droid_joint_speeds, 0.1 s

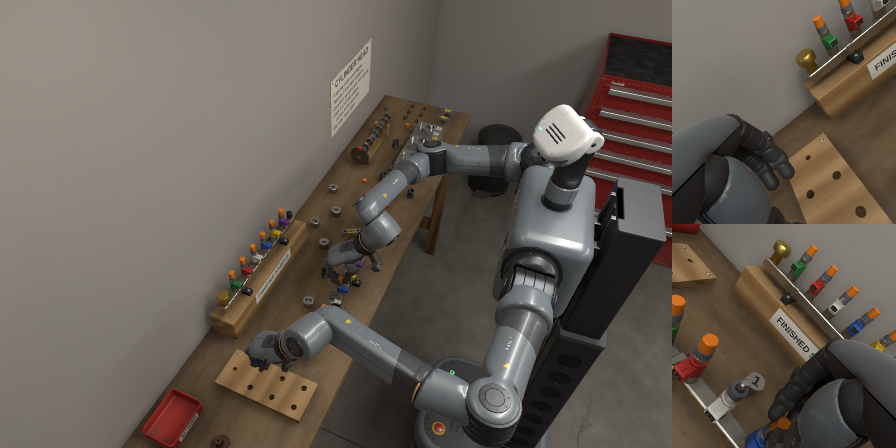R joints 73 21 -62 90 -139 84 -114, 518 144 111, 1 0 -100, 98 20 1, 6, tips 16 33 124, 24 55 124, 6 57 124, -14 43 56. L joints 4 93 -6 108 81 -52 19, 560 464 161, 0 0 -100, -100 7 0, 41, tips 17 -18 124, 26 -75 124, 6 -76 125, -13 -40 67. Torso joints 664. Base. Camera 211 963 1194, 26 -66 -71, -93 -36 0

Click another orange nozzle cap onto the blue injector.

[0.01, 0.00, 0.01, 0.01, 0.01, 0.01, 0.00, 0.91, 0.000, 0.000, 0.000, 0.000, 0.010, 0.000, 0.000, 0.010, 0.001, 0.000, 0.000, 0.000, -0.02, 0.01, 0.01, 0.01, 0.00, 0.01, 0.00, 0.57, 0.000, 0.000, 0.000, 0.000, 0.000, 0.000, 0.000, 0.000, 0.000, 0.000, 0.000, 0.000, 0.000, 0.000, 0.000, 0.00]
